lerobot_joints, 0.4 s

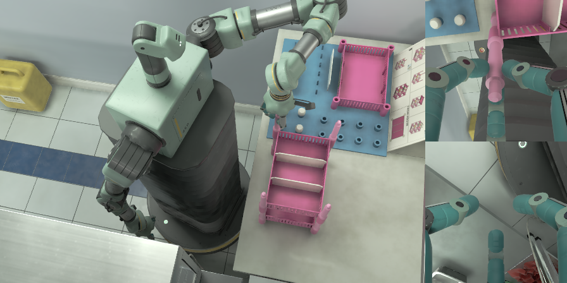R joints -26 11 -9 37 -140 17 118, -71 -290 479, -3 7 -100, 89 46 0, 40, tips 0 -28 147, 24 14 147, -24 14 147. L joints 105 39 -88 138 -109 108 14, 321 142 1173, 1 0 -100, 63 -77 0, 16, tips 0 15 145, 14 -8 146, -14 -8 146. Torso joints 503. Base. Camera 525 -447 2428, -25 31 -92, 88 47 -8
{"right_j1.pos": -25.9, "right_j2.pos": 11.1, "right_j3.pos": -8.8, "right_j4.pos": 37.5, "right_j5.pos": -140.1, "right_j6.pos": 17.3, "right_j7.pos": 117.8, "right_grip.pos": 28, "right_thumb_x.pos": 0.0, "right_thumb_y.pos": -28.1, "right_thumb_z.pos": 146.5, "right_index_x.pos": 24.2, "right_index_y.pos": 13.7, "right_index_z.pos": 146.6, "right_middle_x.pos": -24.2, "right_middle_y.pos": 13.8, "right_middle_z.pos": 146.6, "left_j1.pos": 104.9, "left_j2.pos": 38.5, "left_j3.pos": -88.0, "left_j4.pos": 137.9, "left_j5.pos": -108.8, "left_j6.pos": 108.0, "left_j7.pos": 14.3, "left_grip.pos": 11, "left_thumb_x.pos": 0.0, "left_thumb_y.pos": 15.2, "left_thumb_z.pos": 145.2, "left_index_x.pos": 14.3, "left_index_y.pos": -8.2, "left_index_z.pos": 145.9, "left_middle_x.pos": -13.8, "left_middle_y.pos": -7.9, "left_middle_z.pos": 145.6, "t1.pos": 503.1, "forward.pos": 0.0, "left.pos": 0.0, "turn_left.pos": 0.0}

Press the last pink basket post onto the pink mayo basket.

{"right_j1.pos": -25.9, "right_j2.pos": 11.1, "right_j3.pos": -8.8, "right_j4.pos": 37.5, "right_j5.pos": -140.1, "right_j6.pos": 17.3, "right_j7.pos": 117.8, "right_grip.pos": 28, "right_thumb_x.pos": 0.0, "right_thumb_y.pos": -28.3, "right_thumb_z.pos": 146.7, "right_index_x.pos": 24.2, "right_index_y.pos": 13.7, "right_index_z.pos": 146.6, "right_middle_x.pos": -24.2, "right_middle_y.pos": 13.7, "right_middle_z.pos": 146.6, "left_j1.pos": 109.5, "left_j2.pos": 38.9, "left_j3.pos": -85.2, "left_j4.pos": 135.2, "left_j5.pos": -103.7, "left_j6.pos": 111.2, "left_j7.pos": 10.9, "left_grip.pos": 43, "left_thumb_x.pos": 0.0, "left_thumb_y.pos": 40.6, "left_thumb_z.pos": 146.5, "left_index_x.pos": 35.7, "left_index_y.pos": -20.7, "left_index_z.pos": 146.2, "left_middle_x.pos": -35.5, "left_middle_y.pos": -20.4, "left_middle_z.pos": 146.3, "t1.pos": 503.1, "forward.pos": 0.2, "left.pos": -0.1, "turn_left.pos": 0.0}
